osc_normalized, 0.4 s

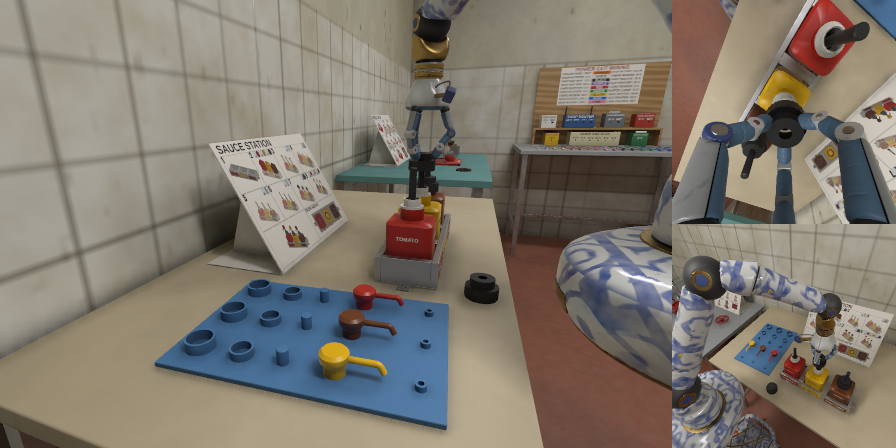R 446 -291 234, 1 0 -100, 100 7 1, 34, tips 0 -23 146, 23 13 146, -22 13 146. Base. Camera 346 524 314, 34 -90 -29, -94 -35 -2

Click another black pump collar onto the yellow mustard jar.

[-0.005, -0.002, -0.234, 0.000, 0.000, 0.000, 0.73, 0.000, -0.021, 0.018, 0.022, 0.015, 0.028, -0.033, 0.014, 0.028, 0.000, 0.000, 0.000]
